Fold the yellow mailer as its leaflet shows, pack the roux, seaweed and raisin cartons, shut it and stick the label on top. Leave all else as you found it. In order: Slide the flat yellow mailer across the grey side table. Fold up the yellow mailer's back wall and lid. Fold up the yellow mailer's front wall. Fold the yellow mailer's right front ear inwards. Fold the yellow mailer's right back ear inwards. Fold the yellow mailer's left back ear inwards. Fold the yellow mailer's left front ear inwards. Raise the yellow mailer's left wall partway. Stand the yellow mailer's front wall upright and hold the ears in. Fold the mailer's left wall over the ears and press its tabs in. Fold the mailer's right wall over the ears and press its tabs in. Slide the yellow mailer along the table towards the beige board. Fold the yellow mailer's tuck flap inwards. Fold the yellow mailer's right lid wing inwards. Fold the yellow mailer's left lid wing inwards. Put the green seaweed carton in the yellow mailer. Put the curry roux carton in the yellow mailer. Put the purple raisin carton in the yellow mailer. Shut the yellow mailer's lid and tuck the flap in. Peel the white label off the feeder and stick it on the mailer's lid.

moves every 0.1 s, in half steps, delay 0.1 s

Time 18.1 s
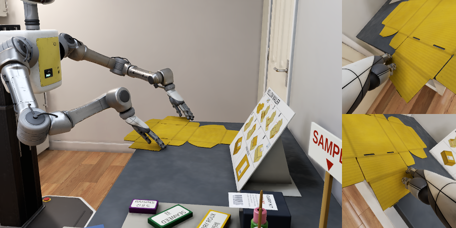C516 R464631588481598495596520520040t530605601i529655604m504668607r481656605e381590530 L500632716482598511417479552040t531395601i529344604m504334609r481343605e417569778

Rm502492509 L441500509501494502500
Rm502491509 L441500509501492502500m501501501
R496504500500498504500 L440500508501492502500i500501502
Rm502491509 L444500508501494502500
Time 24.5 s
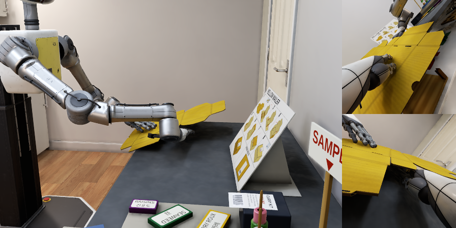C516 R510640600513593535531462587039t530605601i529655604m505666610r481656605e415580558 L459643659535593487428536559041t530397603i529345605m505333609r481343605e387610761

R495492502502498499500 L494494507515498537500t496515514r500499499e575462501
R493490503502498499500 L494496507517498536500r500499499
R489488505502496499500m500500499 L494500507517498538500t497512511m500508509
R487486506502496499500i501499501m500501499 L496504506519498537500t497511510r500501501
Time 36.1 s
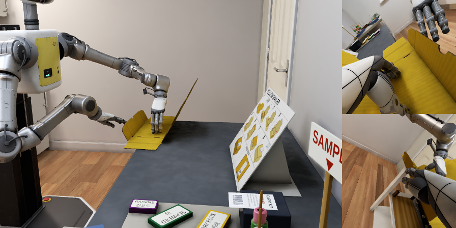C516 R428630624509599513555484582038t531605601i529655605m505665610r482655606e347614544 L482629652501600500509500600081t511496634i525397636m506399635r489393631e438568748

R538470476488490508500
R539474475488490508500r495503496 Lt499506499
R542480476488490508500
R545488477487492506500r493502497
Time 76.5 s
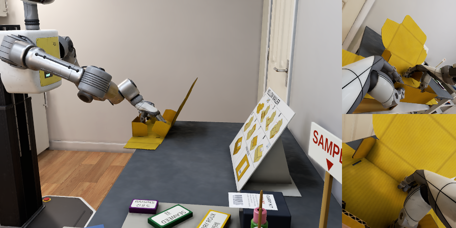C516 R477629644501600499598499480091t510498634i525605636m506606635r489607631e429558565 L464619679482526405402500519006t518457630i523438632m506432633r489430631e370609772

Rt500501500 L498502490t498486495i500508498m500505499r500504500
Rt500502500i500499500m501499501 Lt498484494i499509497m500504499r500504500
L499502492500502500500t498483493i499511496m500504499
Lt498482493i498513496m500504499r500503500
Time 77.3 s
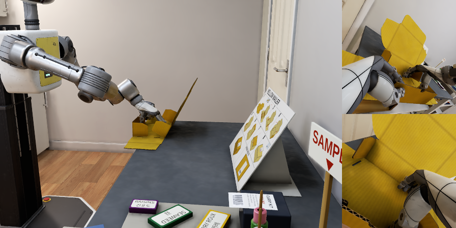C516 R477629644501600499598499480091t510498634i525604636m506606635r489607631e429558565 L465619679481525405402500519002t518456631i524438634m506438633r489437631e370609772

Rt500500501 Lt498475488i498518492m500507497r500502500
L499504494t498474488i498519492
Lt498472487i498520492m499507497
Rt500500499 Lt498471486m499507497r500501500
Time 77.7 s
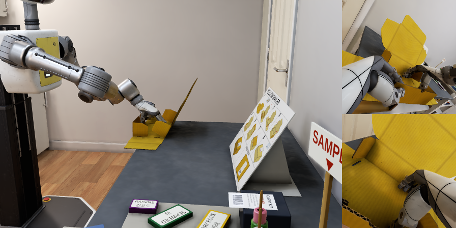C516 R477629643501600499598499480091t510498635i525605635m506606634r489607631e429558565 L465619679481525405402500519001t518456631i521439634m506439633r489439631e371609772

Rt500502500i500499501 L497506493t498470485i500521491
Rt500504500i500498501m501498501 Lt498469484i501522489m500508496
Rt500503500 Lt498469484
Rt500502500i500499500m501499501 Lt498469484i497520491
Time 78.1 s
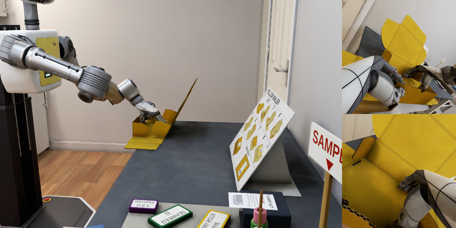C516 R477629643501600499598499480091t510498634i525605636m506607634r489607631e429558565 L465619679482525405402500519001t518456632i525439634m506439633r489439631e371609772

Rt500501500 Lt498469483
Ri500501500 Lt497468483i495518492
Lt497468483i492515493
Rt499500500 Lt497468483i493516492
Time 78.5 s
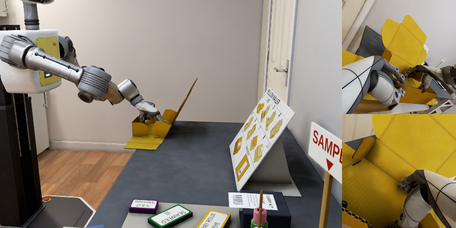C516 R477629643501600499598499480092t510498634i525605636m506607634r489607631e429558565 L465619679481525405402500519001t518456631i525439634m506439633r489439631e371609772

Lt497469484i496520491r500506498
L499498498500500500500t496470484i496521490m500508496
Lt496470484
Lt496469484i495519491
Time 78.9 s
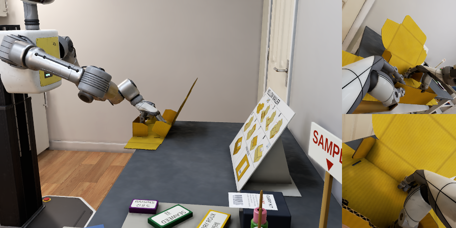C516 R477629643501600499598499480092t510498634i525605636m506606634r489607631e429558565 L465619679482525405402500519001t517458632i530441634m507440632r489441631e371609772

L498498496t496467483i492514493
Lt496467483i492515493
Lt496468484i495518492
L499498498t496469484i495519491r500505498
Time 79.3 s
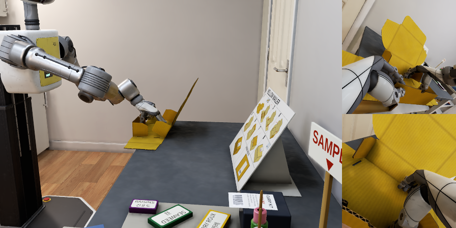C516 R477629643501600499598499480092t510498634i525605636m506607634r489607631e429558565 L466619679482525405402500519001t518457632i525439634m507440633r489441631e371609772

Lt496467483i496522490m499510495r500506498
Lt496467484
Lt495467483i501523489
Lt495467483
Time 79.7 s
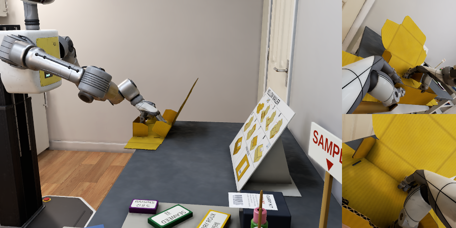C516 R477629643501600499598499480092t510498634i525605636m506606634r489607631e429558565 L466619679482525405402500519001t518457632i522440634m506440633r489441631e371609772

L497500497t493472486i499519491m500509496
L495504494t492476489i498514494m500507497r500505498
L494506492t495487495i500508497m500504498r500503499
Lt499499500i502502500m499501500r500501500
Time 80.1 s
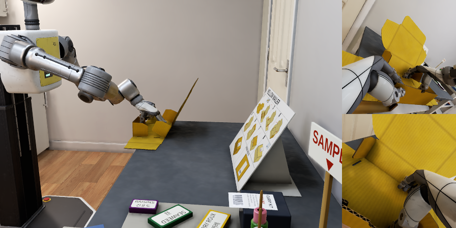C516 R477629643501600499598499480092t510498634i525605636m506607634r489607631e429558565 L465619679482525405402501519001t517457632i523440634m507440633r489441631e370609772

L497506493t500501500i501500500m499499500r500499500
L499504492i500499500
L501502493
L503500497
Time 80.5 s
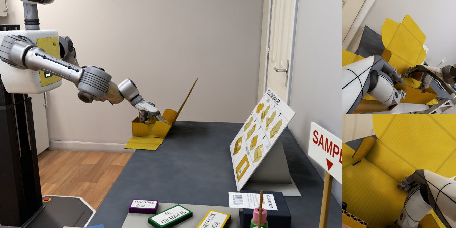C516 R477629643501600499598499480092t510498634i525605636m506607634r489607631e429558565 L465620678481525405402500519005t517461633i524439635m506439633r489440631e371609771

L504500498t500501499i500496500m500496500r500496500
L504500498t499508500i501490500m501491501r500490500
L505500498t499505500i501493500m501494501r500493500
L506500499t499508501i501491500m500493501r500491500
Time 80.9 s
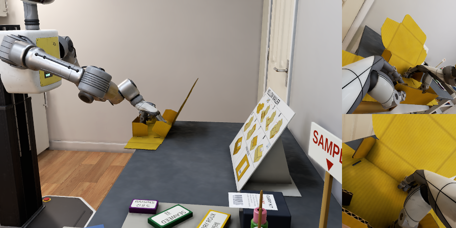C516 R477629643501600499598499480092t510498634i525605636m506607634r489607631e429558565 L466620678481525405402500519019t516467633i525431635m507432634r489432631e372609771

L505500502t499506501i500493500m500495501
L506498508t498509501i500491500m500491501r500492500
L507498521i500498501m500495501r500496500
L511498543t499508500i500497501m500493501r500494500
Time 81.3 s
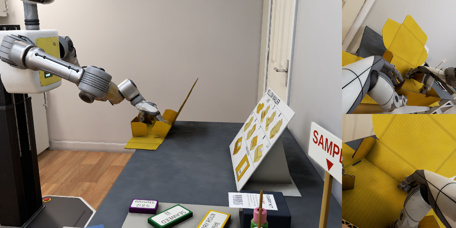C516 R477629643501600499598499480092t510498634i525605636m506607634r489607631e429558565 L468620681481525405402500519037t514477634i525422635m507424635r489425631e372608772

L508498567
L499498584t499507500i500496500m500494500r500494500
L484500591t500501500m500497500
L460506586t500498500m500499500
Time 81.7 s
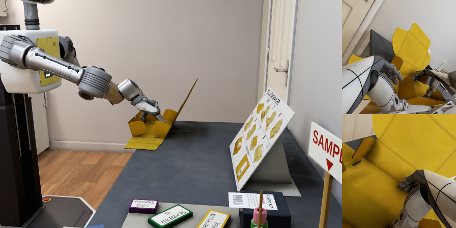C516 R477629643501600499598499480092t510497634i525605636m506606634r489607631e429558565 L468620695482525405402500519047t513483634i525420636m506419635r489419632e370605776

L445510578501502497500
L445510562503502492500
L455510547503502483500
L474510529504504474500
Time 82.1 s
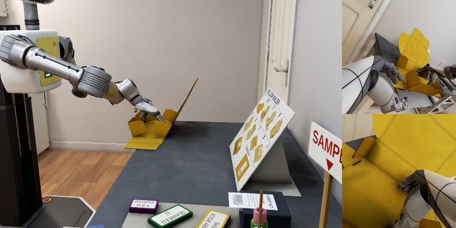C516 R477629643501600499598499480092t510498634i525605636m506607634r489607631e429558565 L458622711483528406402504519045t513480634i525419635m506419635r489418632e358603781

L489510518504504470500i500499500
L497510512506504464500
L498508510507504462500
L498508510505504463500
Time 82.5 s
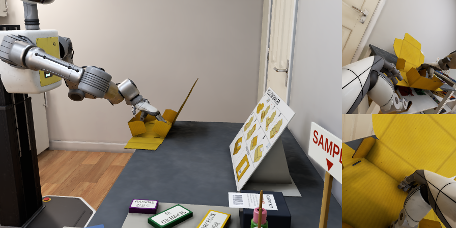C516 R477629643501600499598499480092t510497634i525605636m506606634r489607631e429558565 L456625716489536407408531523045t514480634i525418635m506419635r489418632e352608775

L498508510506504464500m500499500
L500508509508504464500
L500508509507504462500
L498508510507504462500
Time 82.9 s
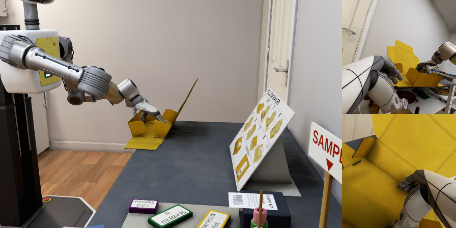C516 R477629643501600499598499480092t510497634i525605636m506607634r489607631e429558565 L456627718497542409418551527046t514480634i525418635m506418635r489418632e352612770

L498508510506504464500t500501500r500499500
L498508510506504464500
L498510510507504462500
L498510510507502462500
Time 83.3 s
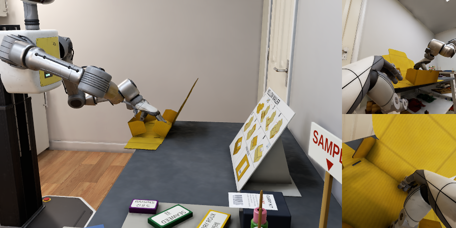C516 R477629643501600499598499480092t510497634i525605636m506607634r489607631e429558565 L456630721508546411439573532047t513481634i525418635m506418635r489417631e354616763

L498510510506502464500i500499500
L498508510506504464500
L500508509508504464500
L500510509508504464500
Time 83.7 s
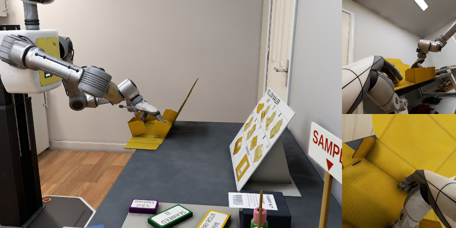C516 R477629643501600499598499480092t510497634i525605636m506607634r489607631e429558565 L456632724518546413459584536047t513481634i525417635m506418635r489417631e356618760

L498516510506504464500m500499500
L501526506506504469500
L504544500505502478500
L510562493503502488500
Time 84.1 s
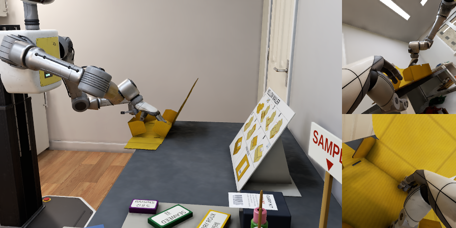C516 R477629643501600499598499480092t510497634i525605636m506607634r489607631e429558565 L457637725527544414482590540047t513481634i525417635m507417635r489417631e361619757

L519564489502502495500
L533550485
L545532482502500499500
L553514482
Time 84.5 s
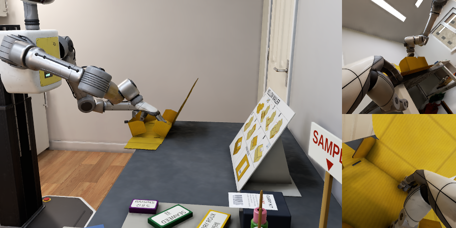C516 R477629643501600499598499480092t510497634i525605636m506607634r489607631e429558565 L464650723529543414486590541048t513481634i525417635m507417635r489417631e374619752

L546500486
L524496494
L505498498
hold
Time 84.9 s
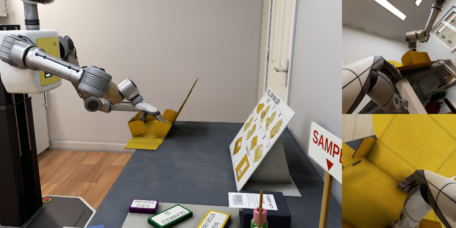C516 R477629643501600499598499480092t510497634i525605636m506607634r489607631e429558565 L470650721529543415486590541048t513481634i525417635m507417635r489417631e381618751

hold
L498474495500496500500e475504507
L493450490501492502500e455510507
L493440490503498501500e464506508
L497440493502506499500e489496514
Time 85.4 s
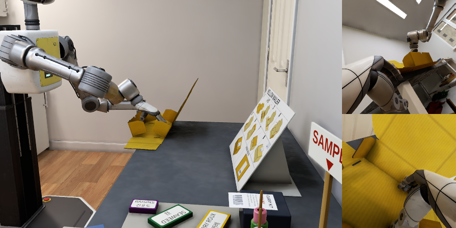C516 R477629643501600499598499480092t510497634i525605636m506607634r489607631e429558565 L470643720531544416484590542047t513481634i525417635m507417635r489417631e374619753

L500444496503514501500
L503444497505520502500
L504448494507526501500
L504454494509530500500
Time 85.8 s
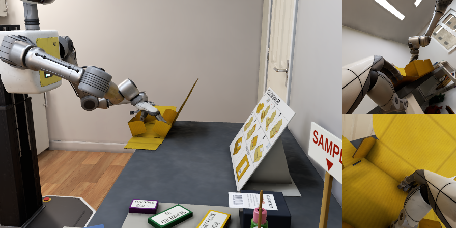C516 R477629644501600499598499480092t510498634i525605636m506607634r489607631e429558565 L470632719521548415489588546047t513481634i525417635m507418635r489417631e378616758

L506456493509534500500
L505458491510536502500
L505460487512536501500
L505462482511534500500
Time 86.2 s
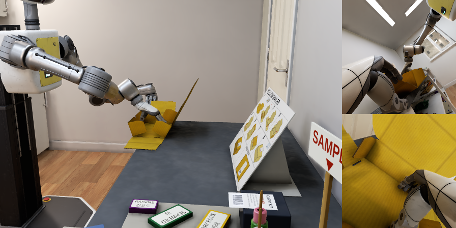C516 R477629644501600499598499480092t510497634i525605636m506607634r489607631e429558565 L470623717499554416501584554047t513481634i525417635m507418635r489417631e392608762

L504462474511528500500
L500460467513520499500
L497462460510508498500
L495466454508500499500m499498500
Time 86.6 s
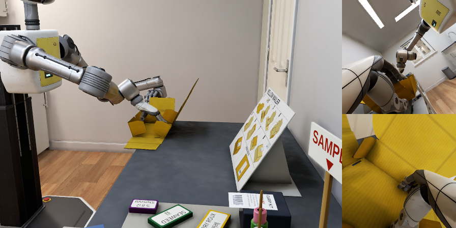C516 R477629644501600499598499480092t510497634i525605636m506606634r489607631e429558565 L470615712484561422512579560047t513481634i525417635m507418635r489417631e399604761

L490472450506498499500
L490476450
L492484458m500498500
L496490471500498500500
